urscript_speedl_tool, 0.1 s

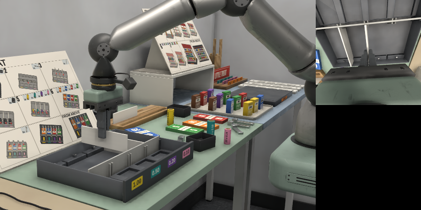R -136 330 1099, -1 100 0, -50 0 -86, 3. Base. Camera 415, 0 22 97, 100 -2 0

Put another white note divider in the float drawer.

speedl(in_tool([-0.002, -0.001, 0.030, 0.00, 0.00, 0.00]), a=5)
rq_move(255)
set_base([0.000, 0.000, 0.00])
